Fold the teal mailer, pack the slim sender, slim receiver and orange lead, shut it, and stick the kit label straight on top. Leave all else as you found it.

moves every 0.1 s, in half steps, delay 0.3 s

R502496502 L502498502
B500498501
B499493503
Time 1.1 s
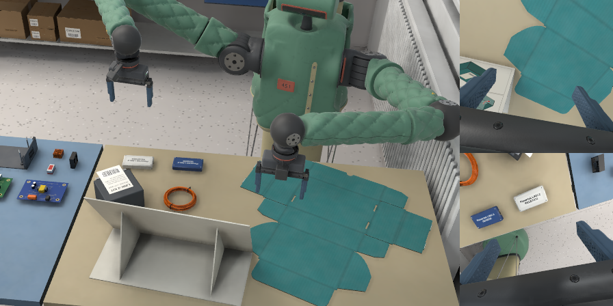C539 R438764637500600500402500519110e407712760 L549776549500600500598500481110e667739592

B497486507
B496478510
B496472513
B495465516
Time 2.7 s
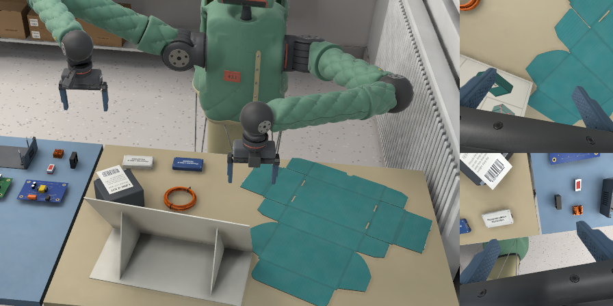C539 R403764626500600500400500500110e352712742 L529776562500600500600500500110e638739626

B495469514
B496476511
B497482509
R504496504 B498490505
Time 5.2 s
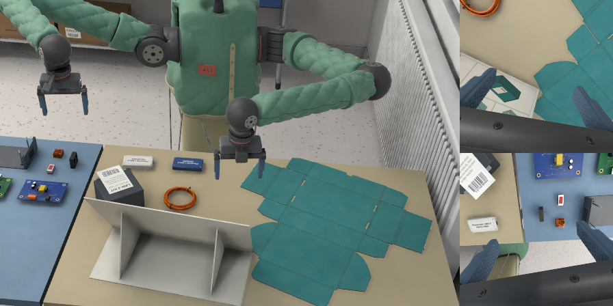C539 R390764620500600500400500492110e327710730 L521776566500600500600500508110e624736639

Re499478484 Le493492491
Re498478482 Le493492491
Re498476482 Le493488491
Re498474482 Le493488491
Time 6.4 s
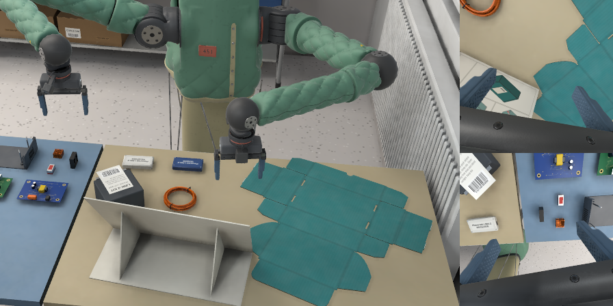C539 R391764620500600500400500492110e323697727 L521776566500600500600500508110e626725637

Re500470480 Le491488491
Re500470478 Le489488491
Re502468478 Le489486491
Re502466478 Le489488491
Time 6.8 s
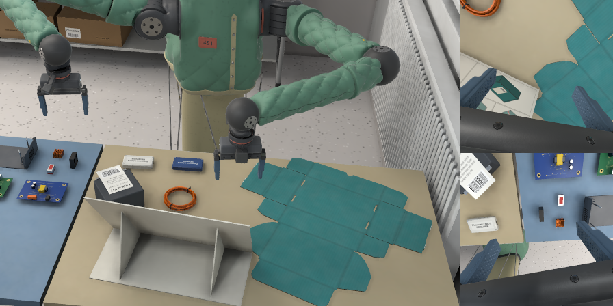C539 R391764620500600500400500492110e322692726 L521776566500600500600500508110e626721637

Re502466478 Le489488491
Re502466476 Le489486491
Re502466476 Le489486491
Re504464476 Le487486491
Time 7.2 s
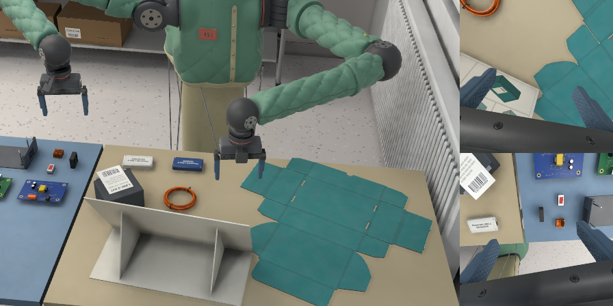C539 R391764620500600500400500492110e321686724 L521776566500600500600500508110e627716636

Re504466476 Le487488491
Re504466476 Le487486491
Re504466476 Le487488491
Re504468474 Le487490491
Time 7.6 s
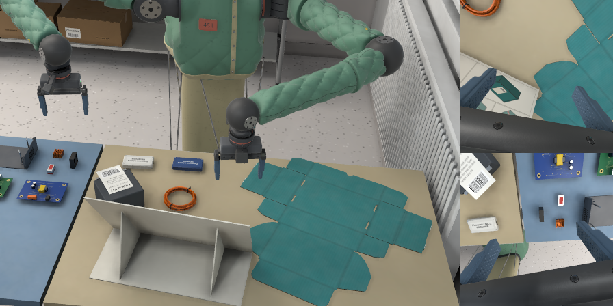C539 R391764620500600500400500492110e321680722 L521776566500600500600500508110e627712636

Re504464474 Le487486491
Re505462471 Le485486491
Re505462471 Le485486491
Re505462471 Le485486491
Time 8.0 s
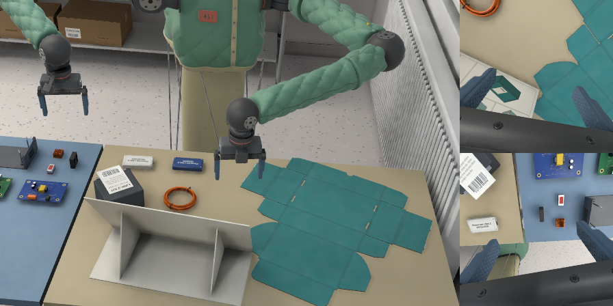C539 R391764620500600500400500492110e320674720 L521776566500600500600500508110e627707635

Re507462469 Le485488491
R500494504e507462469 Le485488491
Re507462469 Le483488492
Re509462467 Le483486492
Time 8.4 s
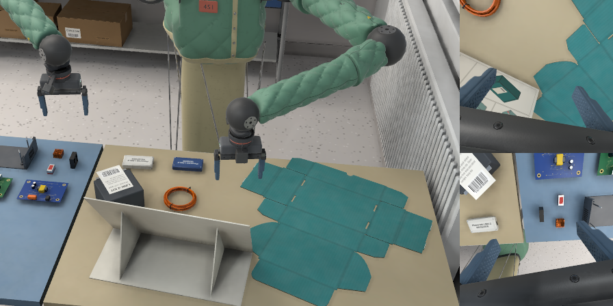C539 R391764620500600500400500492110e320667717 L521776566500600500600500508110e626703635

Re509462467 Le483486492
Re509462467 Le483488494
Re509462465 Le483490494
Re511462463 Le483488494
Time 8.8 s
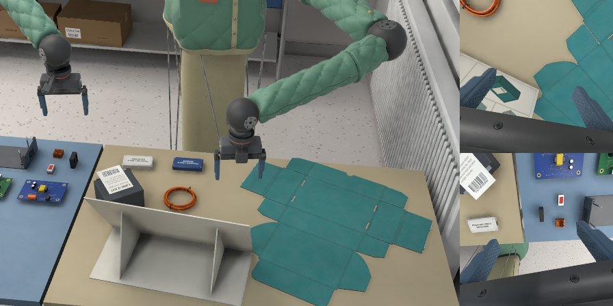C539 R391764620500600500400500492110e320659714 L521776566500600500600500508110e626698635

Re511466465 Le483490494
Re511470467 L502496504e483492494
Re511474469 Le483496494
Re511474471 Le483496494
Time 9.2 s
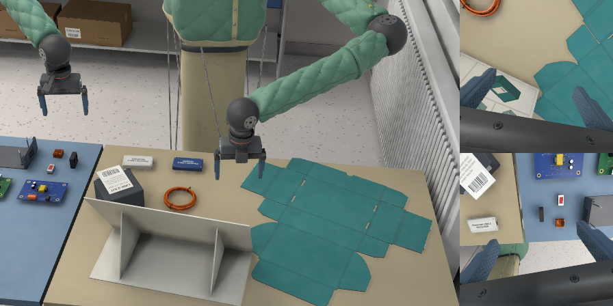C539 R391764620500600500400500492110e321652710 L521776566500600500600500508110e625694634

Re509476471 Le483496494
R500494504e509480471 Le483498494
Re509480471 Le483498494
hold
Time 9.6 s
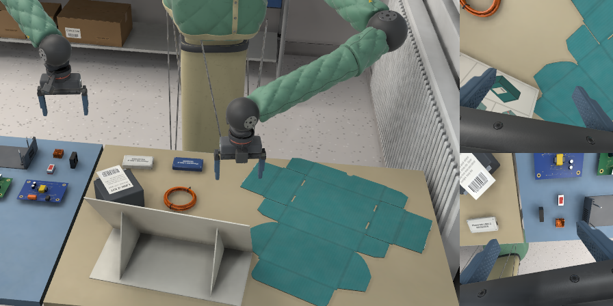C539 R391764620500600500400500492110e321647707 L521776566500600500600500508110e624691634

Re510484475 Le483502494
hold
Re510484475 Le483502494
L502496504
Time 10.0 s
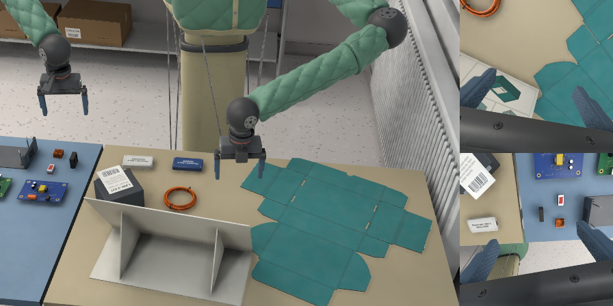C539 R391764620500600500400500492110e322644706 L521776566500600500600500508110e624689634

hold
hold
L502496502
hold
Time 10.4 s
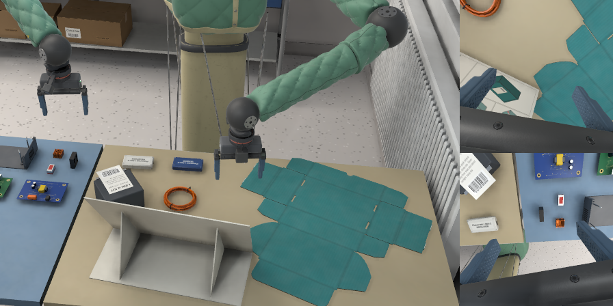C539 R391764620500600500400500492110e322642704 L521776566500600500600500508110e624688634

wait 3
R500494504
R499494506498498500500
R495494509
R493494511498498498500
R493492511498496498500
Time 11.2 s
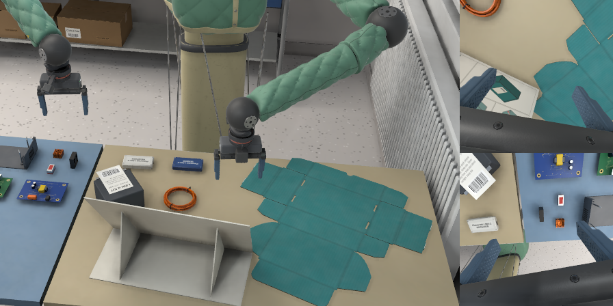C539 R391764620500600500400500492110e322642705 L521776566500600500600500508110e624688634

R493492511498496498500
R495494511498496496500
R495496513496494496500
R495496513496492496500
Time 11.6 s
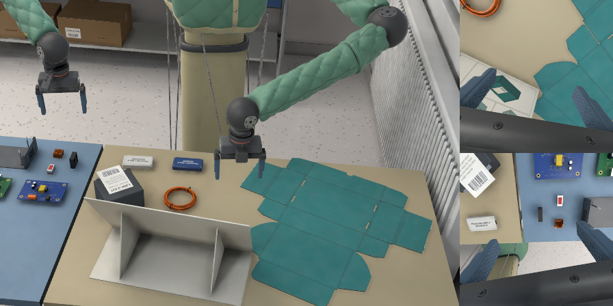C539 R389764621501600498401501490110e320645709 L521776566500600500600500508110e624688634

R495496514496492496500e490528517
R497496514494492497500e488532521
R501496514494490497500e491528515
R505498516494488497500e493528513
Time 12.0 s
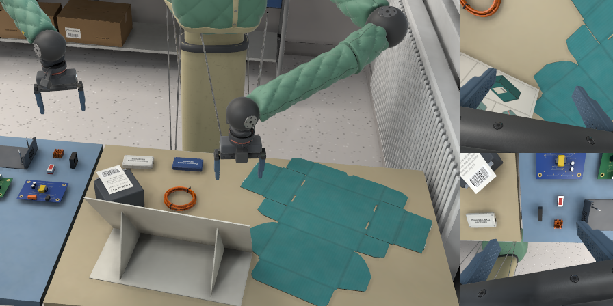C539 R388763623504600496401504485110e317650715 L521776566500600500600500508110e624688634

R511500515493488495500e495538511
R519500512493486493500e490556519
R523500510493484493500e490578519
R527502508491484495500e490598521
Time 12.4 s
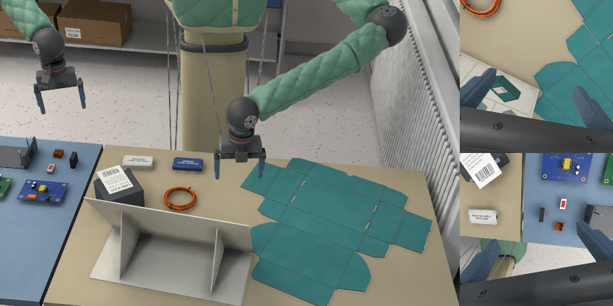C539 R388764625508599492403506477110e314658722 L521776566500600500600500508110e624688634

R533502505489482493500e492610521
R540500502489482493500e494624523
R546498500489482493500e500644518
R554500497489480491500e505648512
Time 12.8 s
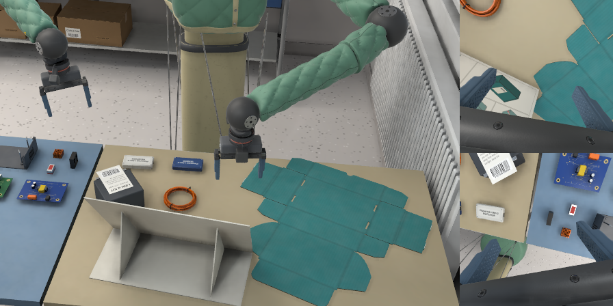C539 R394765625514598488406509466110e312666726 L521776566500600500600500508110e624688634

R556496493489480493500e512630497
R562494492487478493500
R565490490485478493500e521610484
R567490490487478493500e524602476
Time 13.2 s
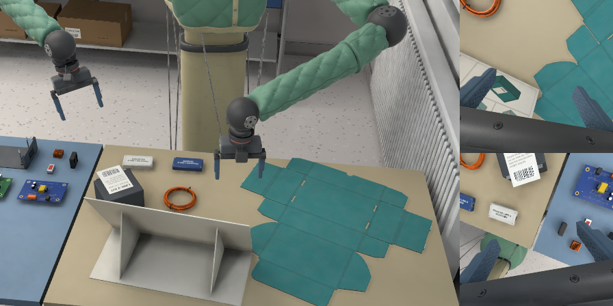C539 R404766624522596483413512452110e312685729 L521776566500600500600500508110e624688634

R569484488487478495500e527592465
R569482490486480495500e531584463
R569482490486480495500e531578463
R567480490486478495500e532570459
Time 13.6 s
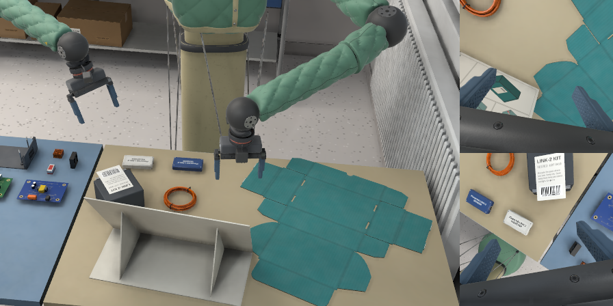C539 R418765622530593479423511437110e315705726 L521776566500600500600500508110e624688634

R565478490486480497500e532562457
R564476492488482497500e532556457
R560476492488482497500e532550457
R558476495488482497500e530546459
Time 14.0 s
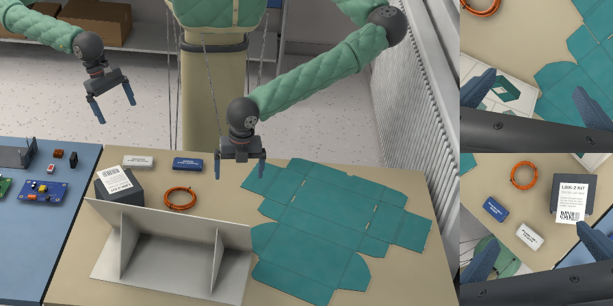C539 R433762618537589475435505424110e320719719 L521776566500600500600500508110e624688634

R552476497490484499500e530540459
R546478498490486499500e529532461
R542480498492488499500e525528466
R536484499494490499500
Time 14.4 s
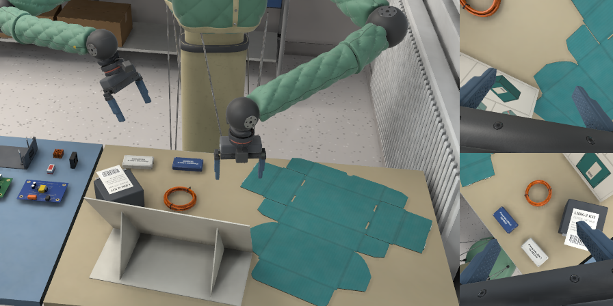C539 R446757616543586472446499416110e326728711 L521776566500600500600500508110e624688634

R528484499494492499500
R522488502494494501500
R516490503496496500500
hold
